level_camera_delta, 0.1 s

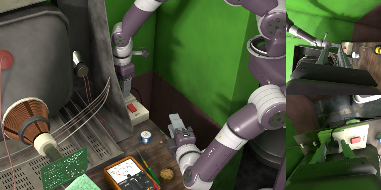R -35 1042 1303, 0 100 0, 58 0 -81, 50. L 132 965 1052, -24 1 97, 0 100 -1, 31. Camera 1113, 3 63 77, 100 -4 0

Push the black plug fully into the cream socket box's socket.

R501500500 L500500500
